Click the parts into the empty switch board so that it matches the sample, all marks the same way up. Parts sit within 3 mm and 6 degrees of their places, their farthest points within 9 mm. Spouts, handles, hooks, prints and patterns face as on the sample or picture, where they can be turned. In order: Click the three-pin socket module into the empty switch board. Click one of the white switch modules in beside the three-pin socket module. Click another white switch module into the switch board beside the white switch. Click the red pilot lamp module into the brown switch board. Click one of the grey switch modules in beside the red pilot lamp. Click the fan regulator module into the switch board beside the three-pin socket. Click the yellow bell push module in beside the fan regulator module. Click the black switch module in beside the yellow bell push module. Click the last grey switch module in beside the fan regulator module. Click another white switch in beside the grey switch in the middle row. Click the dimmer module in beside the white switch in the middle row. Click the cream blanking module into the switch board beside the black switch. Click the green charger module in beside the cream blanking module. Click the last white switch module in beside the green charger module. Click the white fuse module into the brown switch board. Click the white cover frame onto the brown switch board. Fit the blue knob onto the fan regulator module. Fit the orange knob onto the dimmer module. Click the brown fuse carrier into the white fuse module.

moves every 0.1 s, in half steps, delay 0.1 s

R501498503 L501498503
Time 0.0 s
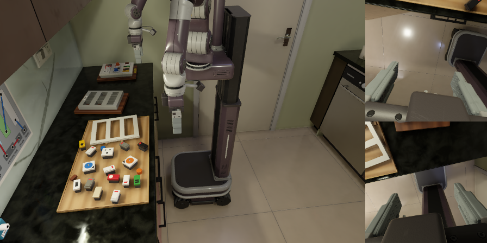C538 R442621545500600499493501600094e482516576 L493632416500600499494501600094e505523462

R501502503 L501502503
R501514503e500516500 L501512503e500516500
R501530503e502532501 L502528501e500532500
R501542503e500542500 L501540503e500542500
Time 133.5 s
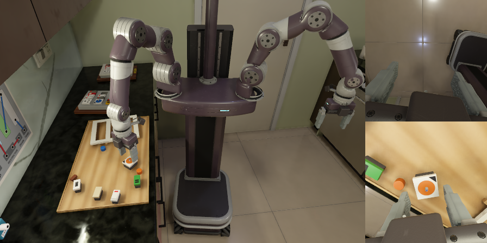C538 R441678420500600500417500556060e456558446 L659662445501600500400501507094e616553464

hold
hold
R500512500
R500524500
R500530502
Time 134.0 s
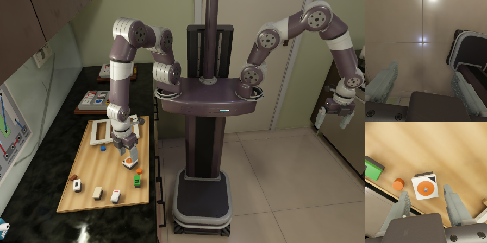C538 R441680420500600500417500556060e455560445 L659662445501600500400501507094e616553464

R500528502498500500500
R500518500
R500506500
hold
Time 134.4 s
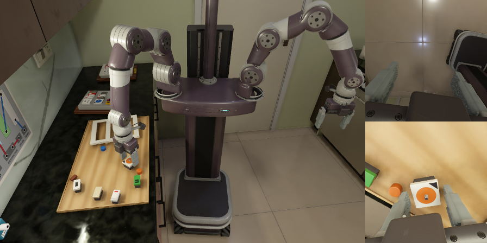C538 R441684420500600500417500556060e454563443 L659662445501600500400501507094e616553464

hold
R500500502500500500460
R498500502500500500460
R498498502500500500460
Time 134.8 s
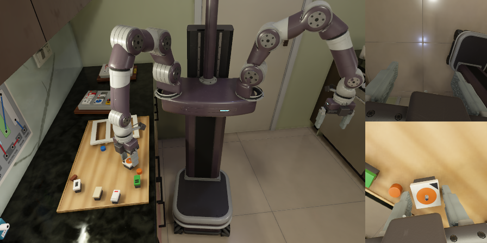C538 R441685420500600500417500556045e454563443 L659662445501600500400501507094e616553464

R500498502500500500490
R500496502500500500490
R500480502500500500490
R500458502
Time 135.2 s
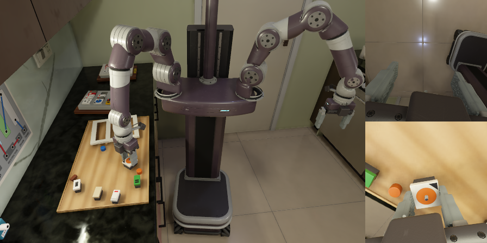C538 R441683420500600500417500556045e454562444 L659662445501600500400501507094e616553464

R496434509
R489422524
R474440554500498500500
R462466582500496500500
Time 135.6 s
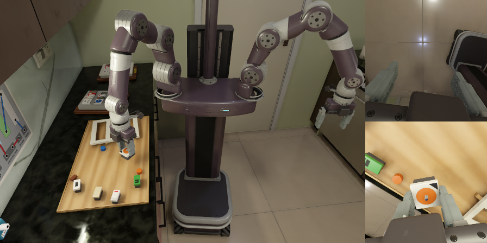C538 R439670424500600499417500556045e458554451 L659662445501600500400501507094e616553464

R455486594502494500500
R453496600502490500500
R455500601502488500500
R455500601502488500500
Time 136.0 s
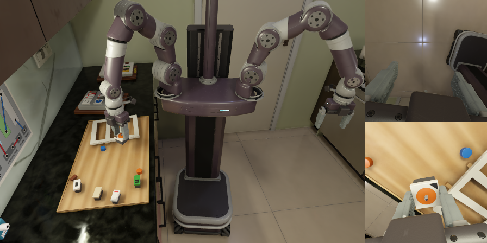C538 R429667444500600498414501551045e455549464 L659662445501600500400501507094e616553464

R453500600504486501500
R453500600504486501500
R454500598502486500500
R453500600502486500500
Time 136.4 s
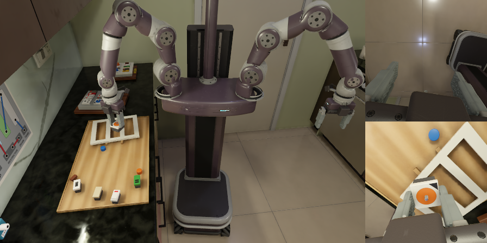C538 R418667468501600499409501541045e448548478 L659662445501600500400501507094e616553464

R453502600502486500500
R453502600502486500500
R453500600502486500500
R454500598503486503500
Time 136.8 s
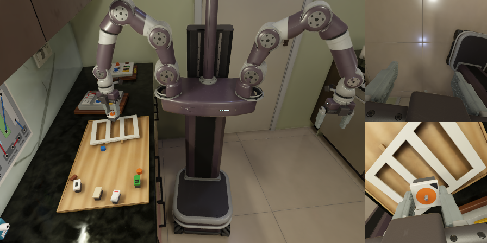C538 R409668487501600498405501532045e444550486 L659662445501600500400501507094e616553464

R453500600503486503500
R455500601502486500500
R453500600502486500500
R454502598502486500500
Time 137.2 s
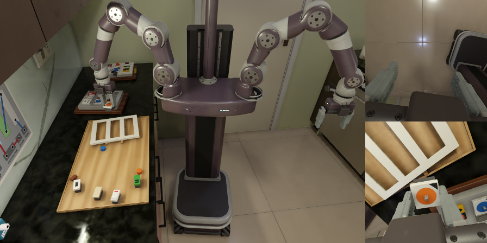C538 R398667511500600499402500521045e437554501 L659662445501600500400501507094e616553464

R454502598502486500500
R453502600502486500500
R453500600502488500500
R453500600502488500500
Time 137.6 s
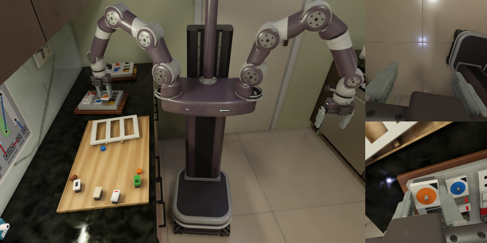C538 R388668533501600499401501511045e431561512 L659662445501600500400501507094e616553464

R454500598502488502500
R456502597502490502500
R460508589504492501500
R465512576504494501500
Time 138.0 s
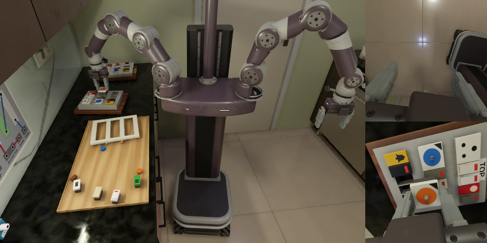C538 R380668551500600499400501504045e427569521 L659662446501600500400501507094e616553464

R477516550
R489518524
R496512509
hold
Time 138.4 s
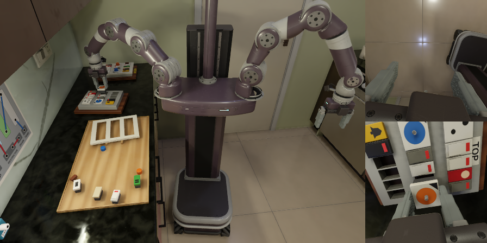C538 R375671560500600500400500502045e424578527 L658662446501600500400501507094e616553464

hold
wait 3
R503498497
R503498495
hold
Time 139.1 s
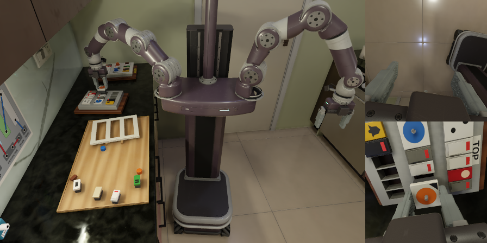C538 R375672560500600500400500502045e424578527 L658662446501600500400501507094e616553464

hold
hold
R500508498
R500518498
R500522498
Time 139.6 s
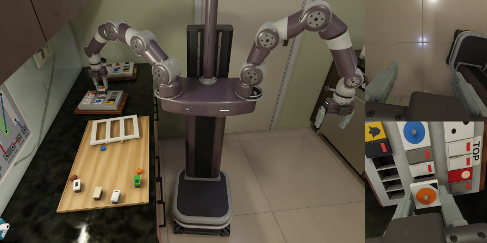C538 R376673560500600500400500502045e423579527 L659662446501600500400501507094e616553464

R500518498
hold
R503502497
hold
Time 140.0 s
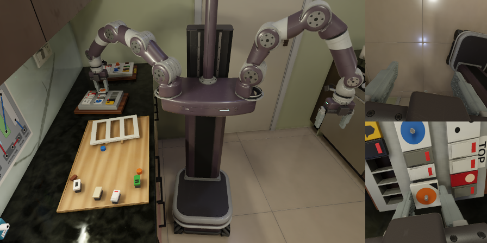C538 R375676560500600500400500502045e423581528 L658662446501600500400501507094e616553464

hold
R500508498498500500500
R500518498
R501524496
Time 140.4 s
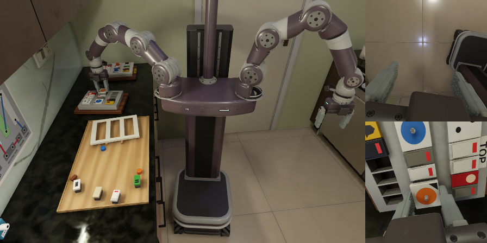C538 R376677560500600500400500502045e423581528 L659662446501600500400501507094e616553464

R501526496
R501522496
R501526496
R501528496
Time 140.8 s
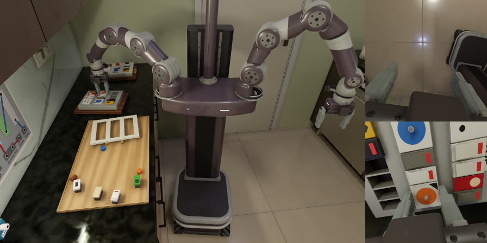C538 R376680560500600500400500502045e422584529 L659662445501600500400501507094e616553464

R501526496
R501512496
R501500496
R501496496
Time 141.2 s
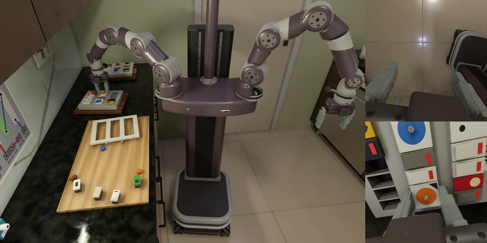C538 R376680560500600500400500502045e422583528 L659662445501600500400501507094e616553464

hold
hold
R501496496500500500510
R501496496498500500509
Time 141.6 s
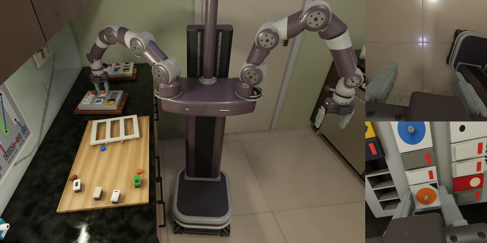C538 R376680560500600500400500502046e422583528 L658662446501600500400501507094e616553464

hold
R500498498500500500500
R500496498
R501478494
R503462484500500500506
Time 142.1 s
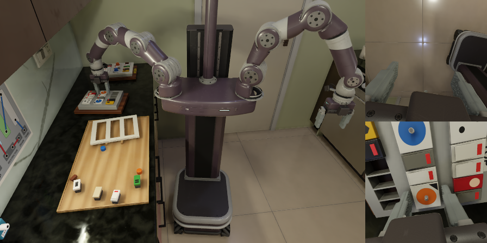C538 R376680560500600500400500502054e422583528 L658662446501600500400501507094e616553464

R512466447500504500500
R522480411500506500500
R526490391500510500500
R527496387500516498500
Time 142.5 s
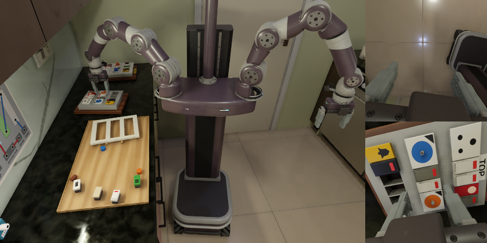C538 R379674547499600500400499505060e425571519 L659662446501600500400501507094e616553464

R524498389498522498500
R524498391498526500500
R526498391500530500500
R526500389498532500500
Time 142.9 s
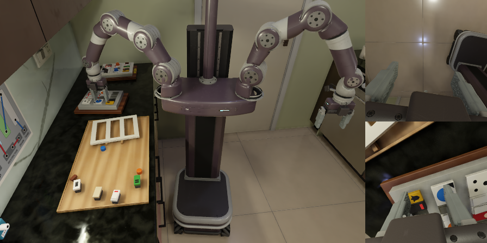C538 R383673526499600500402499520060e427565509 L658662445501600500400501507094e616553464

R526500389498532500500
R524498391498532500500
R524498389498532498500
R524500389498532498500
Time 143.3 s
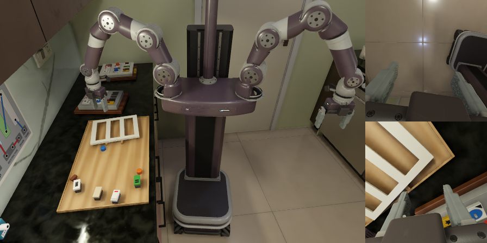C538 R389673502499600500410499543060e429560496 L659662445501600500400501507094e616553464

R526500391498532500500
R524500391500532500500
R524498391498532500500
R524500391498532500500
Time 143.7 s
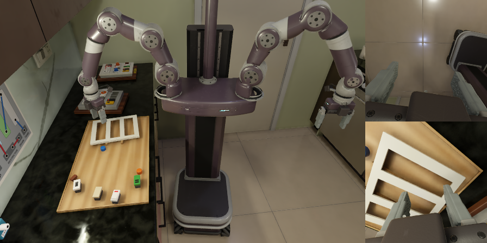C538 R395673475500600501425499566060e433558479 L659662445501600500400501507094e616553464

R524500391498532500500
R524500391498532500500
R524500391498532500500
R524500391498532500500
